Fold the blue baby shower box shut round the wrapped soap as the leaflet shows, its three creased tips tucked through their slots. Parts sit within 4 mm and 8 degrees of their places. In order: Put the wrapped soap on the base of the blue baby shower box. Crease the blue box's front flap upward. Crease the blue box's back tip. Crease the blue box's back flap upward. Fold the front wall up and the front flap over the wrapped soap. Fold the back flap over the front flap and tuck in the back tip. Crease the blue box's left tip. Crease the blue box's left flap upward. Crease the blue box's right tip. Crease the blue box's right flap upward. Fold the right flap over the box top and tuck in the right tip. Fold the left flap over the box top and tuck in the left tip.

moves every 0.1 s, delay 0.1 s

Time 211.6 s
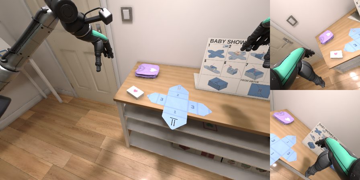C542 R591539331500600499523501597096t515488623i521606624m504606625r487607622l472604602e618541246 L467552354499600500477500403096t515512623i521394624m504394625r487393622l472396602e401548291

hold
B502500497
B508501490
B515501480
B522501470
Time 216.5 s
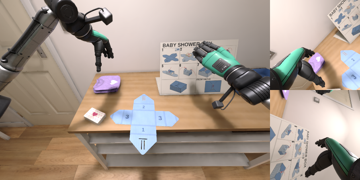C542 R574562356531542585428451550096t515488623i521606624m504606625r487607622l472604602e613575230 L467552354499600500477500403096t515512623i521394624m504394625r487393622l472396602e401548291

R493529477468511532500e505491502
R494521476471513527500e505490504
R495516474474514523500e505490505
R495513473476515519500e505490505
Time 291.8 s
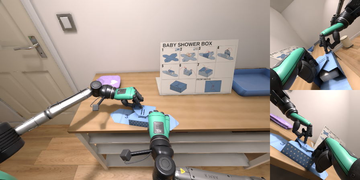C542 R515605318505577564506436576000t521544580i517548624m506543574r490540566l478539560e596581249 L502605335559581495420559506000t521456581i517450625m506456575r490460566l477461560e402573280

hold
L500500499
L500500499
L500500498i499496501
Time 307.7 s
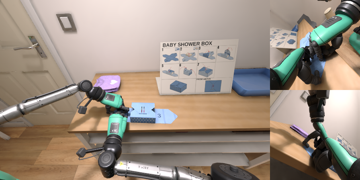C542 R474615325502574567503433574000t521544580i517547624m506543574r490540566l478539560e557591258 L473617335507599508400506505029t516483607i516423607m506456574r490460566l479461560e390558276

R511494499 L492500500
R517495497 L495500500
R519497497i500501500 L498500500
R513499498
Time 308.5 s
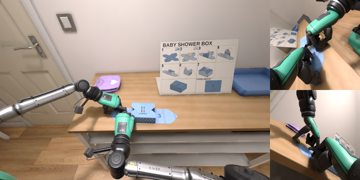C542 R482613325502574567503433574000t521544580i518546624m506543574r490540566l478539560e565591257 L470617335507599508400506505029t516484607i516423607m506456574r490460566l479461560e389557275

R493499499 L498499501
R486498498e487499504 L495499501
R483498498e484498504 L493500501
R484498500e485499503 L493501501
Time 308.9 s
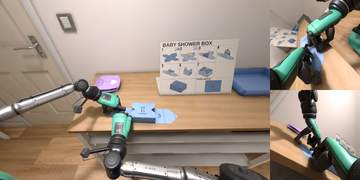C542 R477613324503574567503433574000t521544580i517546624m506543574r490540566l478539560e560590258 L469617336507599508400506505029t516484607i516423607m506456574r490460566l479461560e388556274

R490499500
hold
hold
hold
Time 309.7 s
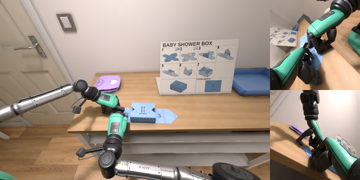C542 R475615325503574567503433574000t521544580i517546624m506543574r490540566l478539560e558591258 L468618336507599508400506505029t516484607i516423607m506456574r490460566l479461560e388556274

hold
R500501501
Ri500502501
hold
hold
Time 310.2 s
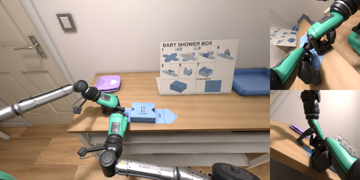C542 R475615326502574567503433574000t521544580i517547624m506543574r490540566l478539560e558591258 L468619336507599508400506505029t516484607i516423607m506456574r490460566l479461560e388557274

L500500500
Ri499501500 L500501500
R501501501 L500502500
Ri500499500 L500502500
Ri499500500 L500502500
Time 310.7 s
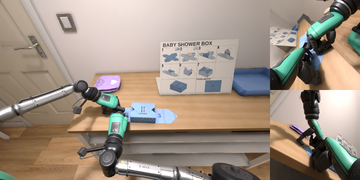C542 R475616326502574567503433574000t521544580i517548625m506543574r490540566l478539560e558591258 L468619336507599508400506505029t516484607i516423607m506456574r490460566l479461560e388557274

R500501500i500499500 L500503500
R500502501
L501502500
Ri499500500
Ri499500500
Ri499500500
Ri500499500
hold
L502502500
R500503501 L505502500
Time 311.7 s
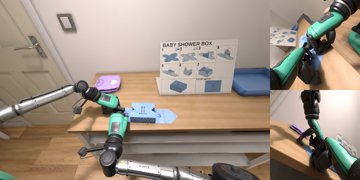C542 R475616326502574567503433574000t521544580i517548625m506543574r490540566l478539560e558591258 L468619336506599508400506505029t516484607i516423607m506456574r490460566l479461560e389557275

L507502499
L507501499
Lt501499500
L504500499
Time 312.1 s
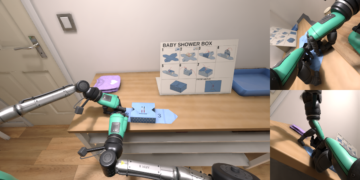C542 R475616326503574567503433574000t521544580i517549625m506543574r490540566l478539560e558591258 L469619336506599509400506505030t515485607i516423607m506456574r490460566l479461560e389557275

Ri500498499 L504499499t501498499
L504497499t501497499
Ri500497499 L504495499
R500502500i501496499 L504495499
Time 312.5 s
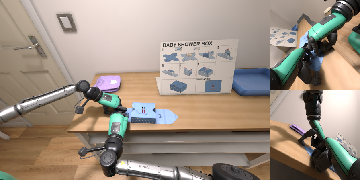C542 R475616326503574567503433574000t521544580i517549625m506543574r490540566l478539560e558591258 L470618336506599508400506505030t515485608i516423607m506456574r490460566l479461560e389557275

Ri501495498 Lt502497498
Ri500497499 L503499499
hold
hold
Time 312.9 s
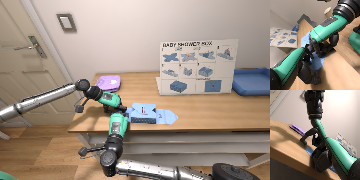C542 R475616326503574567503433574000t521544580i517549625m506543574r490540566l478539560e558591258 L471617336507599508400506505028t516482606i516423607m506456574r490460566l479461560e389557275

hold
Lt500501500
Ri501496499
Lt500502500
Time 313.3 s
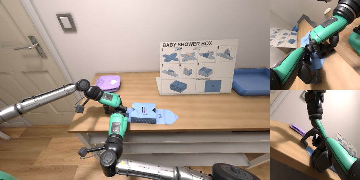C542 R475616326503574567503433574000t521544580i517549625m506543574r490540566l478539560e558591258 L471617336507599508400506505027t517481606i516423607m506456574r490460566l479461560e389557275

L501500501t499502500
L503499501
L505499501t499501500
Ri500496498 L505499500
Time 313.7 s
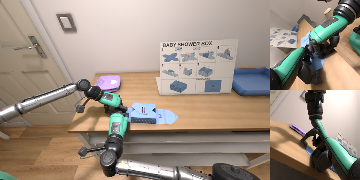C542 R475616326503574567503433574000t521544580i517549625m506543574r490540566l478539560e558591258 L472617336507599508400506505028t517483607i516423607m506456574r490460566l479461560e390558276

L506501500
Ri501495498 L506503500
Ri500499500 L505504500
L503505500
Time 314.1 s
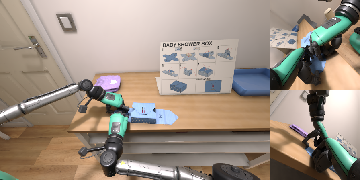C542 R475616326503574567503433574000t521544580i517549624m506543574r490540566l478539560e558591258 L474617336507599508400506505029t516483607i516423607m506456574r490460566l479461560e391559277

Ri500496498 L502504500
Ri501494497 L501503500
hold
Ri501494498
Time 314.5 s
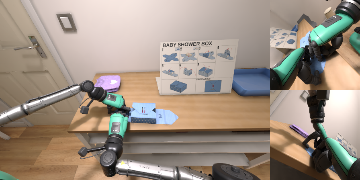C542 R475616326503574567503433574000t521544580i517549624m506543574r490540566l478539560e558591258 L475619336507599508400506505029t516483607i516423607m506456574r490460566l479461560e391559277

hold
Ri501492497
Ri502490496
hold
L500499500
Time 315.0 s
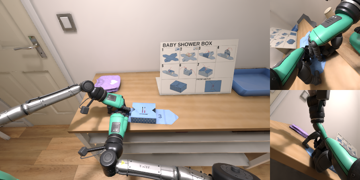C542 R475616327503574567503433574000t521544580i518547624m506543574r490540566l478539560e558591258 L475619336506599508400506505029t516483607i516423607m506456574r490460566l479461560e391559277

Ri501489496 L499497500
R499500499 L495495501
R500497499i502489495 L492495501
R505495498i502492496 L490498501
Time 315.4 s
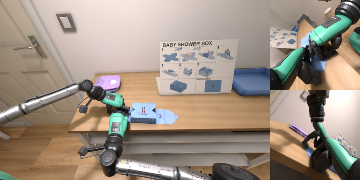C542 R475615326503574567503433574000t521544580i518544623m506543574r490540566l478539560e558591258 L474617336507599508400506505029t516483607i516423607m506456574r490460566l479461560e391559276

R511494497i501494497 L491501501
R517495497i500499499 L494501500
R519497497i499506503
R513499498i498509504
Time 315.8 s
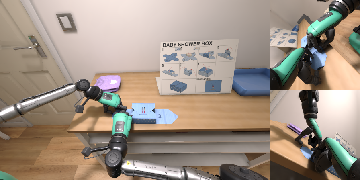C542 R482613325502574567503433574000t521544580i519540621m506543574r490540566l478539560e564591257 L471617336507599508400506505029t516483607i516423607m506456574r490460566l479461560e389557275

Ri498508504 L500500500
hold
hold
R500503498 L501501496
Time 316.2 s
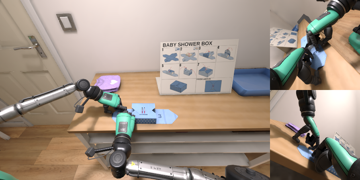C542 R483613325503574567503433574000t521544580i517547624m506543574r490540566l478539560e566591257 L471617336507599508400506505029t516483607i516423607m506456574r490460566l479461560e389557275

R501507496 L501502493
R501508497e501499500 L502504493
R501506500 L502504495
L502504498
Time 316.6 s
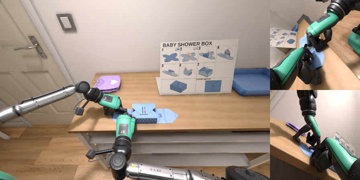C542 R483616324503574567503433574000t521544580i517547624m506543574r490540566l478539560e566591257 L471619334507599508400506505029t516483607i516423607m506456574r490460566l479461560e389557274

L501503500
Ri500502501 L501502500
hold
hold
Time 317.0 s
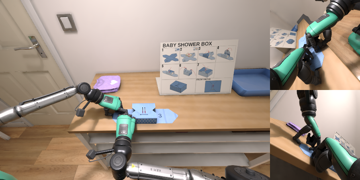C542 R483616324502574567503433574000t521544580i517548625m506543574r490540566l478539560e566591257 L472619334507599508400506505029t516483607i516423607m506456574r490460566l479461560e389558275

L502501500
L504501499
Rr500500501 L506502498
Ri499500500 L506501498
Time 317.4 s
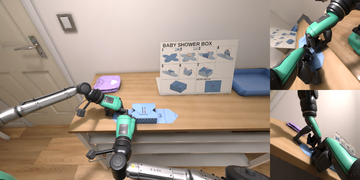C542 R483616324503574567503433574000t521544580i517549625m506543574r490540566l478539560e566591257 L473619333506599508400506505029t516484607i516423607m506456574r490460566l479461560e389558275

L505501498
R500502501i500499500
Rr500500499 L503499498500500500500t501499500
Ri500498499 L502498499
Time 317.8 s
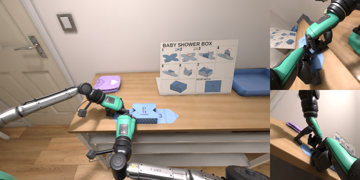C542 R483616324503574567503433574000t521544580i517549625m506543574r490540567l478539560e566591257 L474619333506599508400506505030t515485607i516423607m506456574r490460566l479461560e389558275

L499497499
L496498500t501498499
Ri500501500 L496501500
L498503500
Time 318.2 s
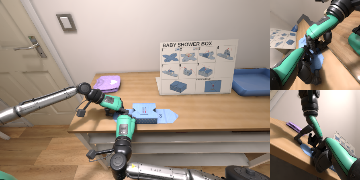C542 R483616324503574567503433574000t521544580i517550625m506543574r490540566l478539560e566591257 L472619333506599508400506505028t517483607i516423607m506456574r490460566l479461560e389557274

Ri499501501 L502503500t499500500
Ri500495499 L505501500t499501500
L505501500
Ri501495498 L505500500
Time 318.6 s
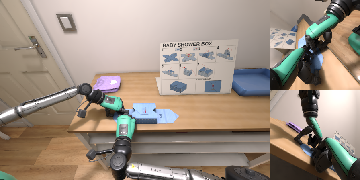C542 R483616324503574567503433574000t521544580i517550625m506543574r490540566l478539560e566591257 L474619333506599508400506505029t516484607i516423607m506456574r490460566l479461560e389558275

Ri501495498 L503499500
L503497500
Ri500498499 L503493500
L503488500t500498499
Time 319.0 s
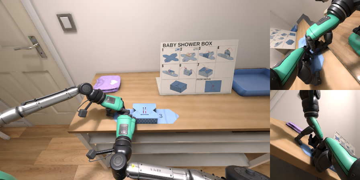C542 R483616324503574567503433574000t521544580i517549625m506543574r490540566l478539560e566591256 L474618332506599508400506505030t516485607i516423607m506456574r490460566l479461560e389558275

Rm500501500 L505484500
Ri501494498 L508482500
L511483499
Ri501493497 L513485499
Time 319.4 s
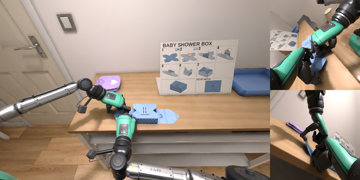C542 R483616324503574567503433574000t521544580i517549625m506544574r490540566l478539560e566591257 L476612333506599509400506505029t516484607i516423607m506456574r490460566l479461560e390557276

Ri501496498 L515488500
L516491500t500499500
Rm500499500 L511495500
Ri502490496
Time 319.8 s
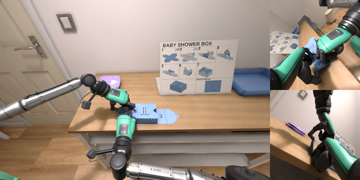C542 R483616324503574567503433574000t521544580i517549624m506544574r490540566l478539560e566591257 L482607332506599508400506505028t516483606i516423607m506456574r490460566l479461560e392558279

Ri502489496 L501500500
Ri500493498 L500500500
Ri501491496 Lt500501500
Ri502488494
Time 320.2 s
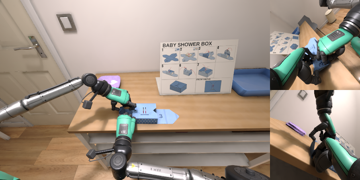C542 R483616325503574567503433574000t521544580i517547624m506543574r490540566l478539560e566591257 L483607332506599508400506505028t516482607i516423607m506456574r490460566l479461560e392558279

Ri503486494
hold
hold
Ri502489494 L497497501
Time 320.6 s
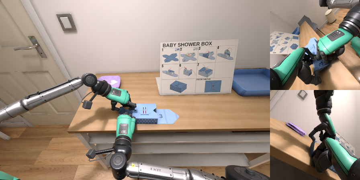C542 R483616325503574567503433574000t521544580i518544623m506543574r490540566l478539560e566591257 L483607332506599508400506505029t516483607i516423607m506456574r490460566l479461560e392558279

L496493501
Ri502491495 L499488501499500500500
R499502498i501490496 L506485501498500501500e504496507
R500498497 L521487500498500502500
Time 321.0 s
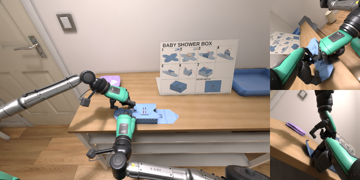C542 R483615325503574567503433574000t521544580i518543623m506543574r490540566l478539560e566591257 L482604333506600508400506505029t516483607i516423607m506456574r490460566l479461560e392557279

R502494495 L537492499497500503500
R506491489500499500500i501491495 L548499498495500504500
R511489482i500496498 L553502499495499504500
R519490476i498506502 L556503498495499504500
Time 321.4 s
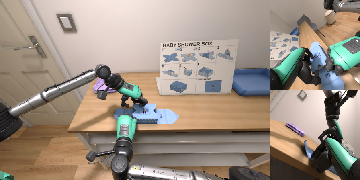C542 R485612320502574567502433574000t521543581i519537620m506543574r490540566l478539560e569591255 L501602332501600501400501504029t516483607i516423607m506456574r490460566l479461560e407562291

R527492475500499500500i499507503e530498490 L556503497496500504500
R537495480i499507503e539494489 L555503497496500504500
R545497488i499505502e545489486 L555503498495499504500e553499519
R551499495i499503501e548484482 L555504498495499504500e554496515
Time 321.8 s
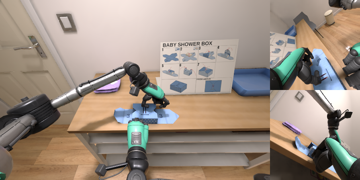C542 R500610312501574567501433574000t521544580i518547624m506543574r490540566l478539560e585588250 L524603331495600493400495504029t516483607i516423607m506456574r490460566l479461560e429564301

R554499498e549480478 L553506497496500503500
R555500498e548477475 L546512497497500502500
R555499498e545473472 L537518498498500502500
R552500498e540471471 L523523500
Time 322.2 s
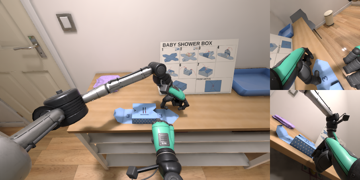C542 R520609311501574567502433574000t521544580i517546624m506543574r490540566l478539560e601582243 L542607330490599487401491504029t516483607i516423607m506456574r490460566l479461560e446563304

R547500498e533472471 L512524500
R535500499 L504520500
R523499500 L501512500
R511500500 L499507500
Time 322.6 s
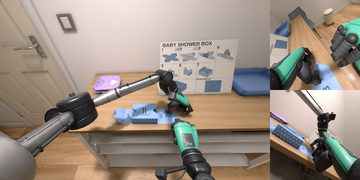C542 R539610311501574567502433574000t521544580i517546624m506543574r490540566l478539560e616569230 L547616330490599487401490504029t516483607i516423607m506456574r490460566l479461560e454566302

R504500500
hold
hold
R499502509 L499500501
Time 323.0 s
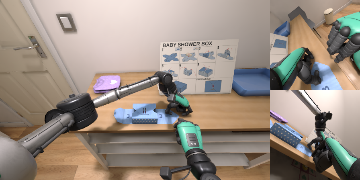C542 R540610311501574567502433574000t521544580i517546624m506543574r490540566l478539560e617569229 L547617330490599488401490504029t516483607i516423607m506456574r490460566l479461560e454566302

R499506518 L498502501
R499508523 L497503501
R499509523 L497503501
R500509516e495502511 L498501501
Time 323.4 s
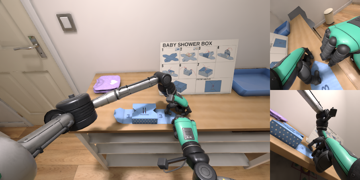C542 R540613319501574567502433574000t521544580i517546624m506543574r490540566l478539560e614571233 L546618331490599488401490504029t516483607i516423607m506456574r490460566l479461560e453566302

R500508508
R500504503
hold
hold
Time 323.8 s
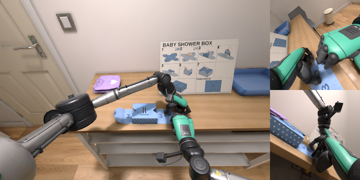C542 R540615322501574567502433574000t521544580i517546624m506543574r490540566l478539560e613571235 L546618331490599488401490504029t516483607i516423607m506456574r490460566l479461560e453566302

hold
R500501500 L500501499
L500502499
R500502500
R500502501 L499502500
R500502501 L499502500
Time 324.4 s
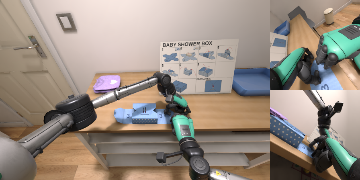C542 R540616322501574567502433574000t521544580i517546624m506543574r490540566l478539560e613571236 L546618331490599488401490504029t516483607i516423607m506456574r490460566l479461560e453567302

Ri500502501 L500502500
L500502500
Ri500502501 L500502499
hold
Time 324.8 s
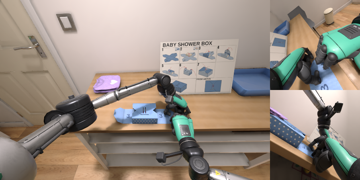C542 R540616322501574567502433574000t521544580i517548624m506543574r490540566l478539560e613571236 L546619331490599488401490504029t516483607i516423607m506456574r490460566l479461560e453567302

Ri499501500
hold
Li500500501
Ri499503501 L499502500
R501502500 L497502501
Ri499502501 L495502501
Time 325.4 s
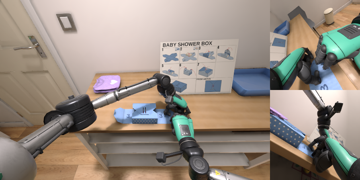C542 R540616322501574567502433574000t521544580i517548625m506543574r490540566l478539560e613571236 L546619331490599488401491504029t516483607i516423607m506456574r490460566l479461560e453567302

R500502501 L494502501
Ri500499500 L494502501
L495501501
L497500501
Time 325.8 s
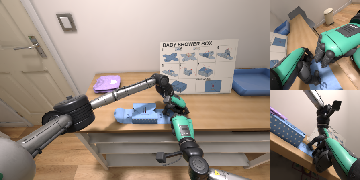C542 R540616322501574567502433574000t521544580i517550625m506543574r490540566l478539560e613572236 L544619331491599488400491504029t516483607i516422607m506456574r490460566l479461560e451568302

Ri500499500 L498499501i500501501
Ri500499500 L498497501
Ri500498499 L497496501
L497496501i500503500
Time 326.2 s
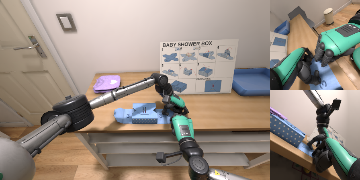C542 R540616322501574567502433574000t521544580i517549625m506543574r490540566l478539560e613572236 L543618331490599488401490504030t516483607i516420609m506456574r490460566l479461560e450567302

L498497501i500504499
Ri500501500
Li500505498
hold
